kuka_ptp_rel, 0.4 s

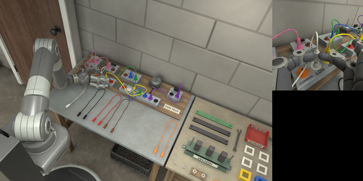R joints -30 73 2 94 94 -92 105, 718 113 85, 81 -56 -17, -57 -82 0, 5, tips 0 -17 158, 30 94 177, 0 11 160, -30 94 176. Torso joints 844. Base. Camera -219 -559 1289, 59 25 -77, 46 -89 6

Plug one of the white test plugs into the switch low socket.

PTP_REL {A1 -0.17, A2 0.62, A3 0.04, A4 -0.57, A5 0.28, A6 -0.04, A7 -0.20}
GRIP(0.0)
SET_thumb({thumb_x 0.0, thumb_y 10.6, thumb_z -6.6})
SET_index({index_x 0.0, index_y 0.3, index_z -0.5})
SET_middle({middle_x 0.0, middle_y -15.4, middle_z -12.5})
SET_ring({ring_x 0.0, ring_y 0.0, ring_z -0.3})
SET_base({forward 0.1, left 0.0, turn_left -0.04})
